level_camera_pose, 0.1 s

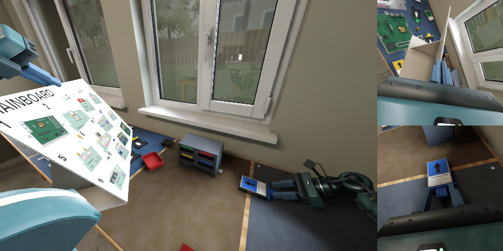R 345 445 336, -71 59 38, 47 0 88, 41. L -371 45 361, 11 65 75, 81 -50 31, 2. Base. Head 29 26. Camera 482, 0 43 90, 100 0 0
R586611334429559538547500588041 L407511340511565575581450531002 B500500500 E500500

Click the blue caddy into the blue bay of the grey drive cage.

R586615334429559538547500588041 L407511340511565576581450531000
